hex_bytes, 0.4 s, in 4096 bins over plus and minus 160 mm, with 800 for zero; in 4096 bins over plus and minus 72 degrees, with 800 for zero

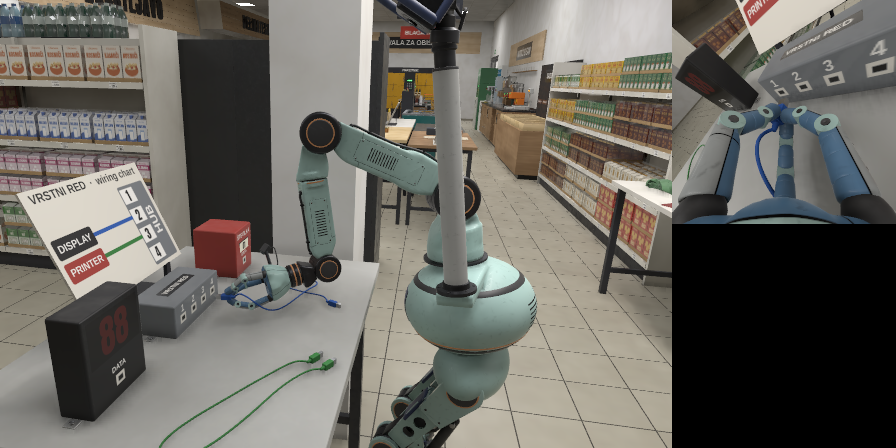R -252 521 1101, -93 20 -32, 3 89 46, 4, tips 0 -13 147, 3 2 144, -9 9 146. Base. Camera 599, 1 29 96, 100 -2 0

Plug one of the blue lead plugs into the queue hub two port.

81E8AA8F07F6855869FFF8007E780480A7FF80C7E780E80B800800800
